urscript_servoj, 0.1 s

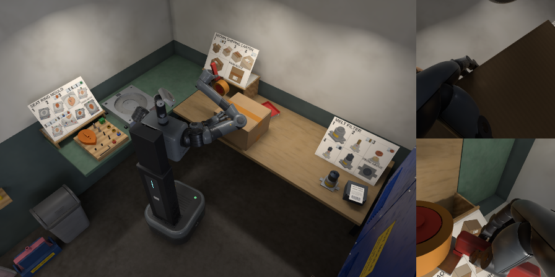R joints 74 54 -33 124 58 -85 -43, 579 -70 406, 90 -24 -36, 10 93 -37, 15, tips 24 28 124, 25 61 125, 6 59 124, -14 43 56. L joints 41 9 -79 113 -38 -70 74, 405 -238 146, 62 -42 -66, -55 37 -75, 96, tips 16 37 106, 32 -130 106, 6 -131 107, -20 -130 103. Torso joints 600. Base. Camera -922 -904 1694, 56 34 -75, 50 -87 -2
servoj([1.2952, 0.9458, -0.5778, 2.1640, 1.0156, -1.4750, -0.7485]) # right
rq_move(214) # right
set_thumb([0.024, 0.028, 0.124]) # right
set_index([0.025, 0.061, 0.125]) # right
set_middle([0.006, 0.059, 0.124]) # right
set_ring([-0.014, 0.043, 0.056]) # right
servoj([0.7164, 0.1611, -1.3726, 1.9728, -0.6620, -1.2162, 1.2928]) # left
rq_move(0) # left
set_thumb([0.016, 0.037, 0.106]) # left
set_index([0.032, -0.130, 0.106]) # left
set_middle([0.006, -0.131, 0.107]) # left
set_ring([-0.020, -0.130, 0.103]) # left
set_torso([0.600])
set_base([0.000, 0.000, 0.0000])

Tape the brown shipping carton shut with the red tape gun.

servoj([1.4427, 0.8562, -0.7050, 2.0694, 1.0078, -1.5642, -0.7868]) # right
rq_move(254) # right
set_thumb([0.030, 0.059, 0.112]) # right
set_index([0.023, 0.046, 0.119]) # right
set_middle([0.006, 0.047, 0.117]) # right
servoj([0.7164, 0.1586, -1.3749, 1.9693, -0.6487, -1.2192, 1.2853]) # left
set_index([0.031, -0.124, 0.110]) # left
set_middle([0.006, -0.125, 0.110]) # left
set_ring([-0.021, -0.130, 0.104]) # left
set_base([0.000, 0.000, 0.0002])
